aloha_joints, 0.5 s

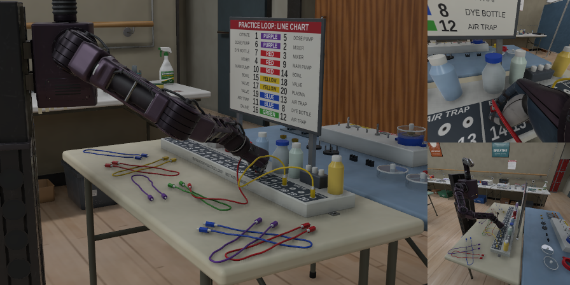R joints 56 35 -84 87 22 -41 113, 586 -51 57, 18 58 -79, 93 -36 -6, 1, tips 13 28 104, 16 46 105, 6 38 53, -9 36 47, -18 35 42. Torso joints 647. Base. Camera 36 -1651 526, 24 94 -22, 97 -25 0
[0.974, 0.605, -1.459, 1.519, 0.377, -0.712, 1.964, 0.01, 0.013, 0.028, 0.104, 0.016, 0.046, 0.105, 0.006, 0.038, 0.053, -0.009, 0.036, 0.047, -0.018, 0.035, 0.042, 0.647, 0.000, 0.000, 0.000]

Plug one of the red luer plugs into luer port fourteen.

[0.976, 0.593, -1.480, 1.497, 0.371, -0.703, 1.977, 0.00, 0.015, 0.054, 0.093, 0.018, 0.023, 0.093, 0.006, 0.038, 0.052, -0.009, 0.036, 0.046, -0.018, 0.034, 0.043, 0.647, 0.000, 0.000, 0.000]
